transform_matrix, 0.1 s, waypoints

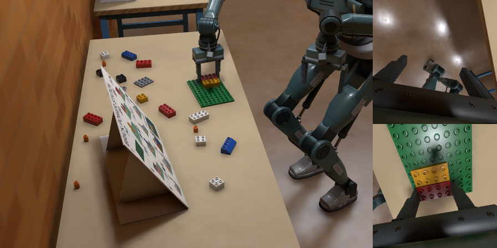R 555 -59 30, 0 -1 -100, 99 -14 0, 62. L 370 379 170, 0 1 -100, 51 -86 0, 110. Base. Camera 1274 1439 977, -31 -76 -58, -91 41 -4
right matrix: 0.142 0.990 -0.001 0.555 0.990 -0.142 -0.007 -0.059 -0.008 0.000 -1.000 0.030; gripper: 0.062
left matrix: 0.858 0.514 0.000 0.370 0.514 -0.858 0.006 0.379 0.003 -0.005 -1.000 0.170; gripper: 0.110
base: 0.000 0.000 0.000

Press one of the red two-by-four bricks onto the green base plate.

right matrix: 0.131 0.991 -0.001 0.555 0.991 -0.131 -0.002 -0.059 -0.002 -0.001 -1.000 0.013; gripper: 0.054
left matrix: 0.858 0.514 -0.002 0.371 0.514 -0.858 0.006 0.378 0.001 -0.006 -1.000 0.169
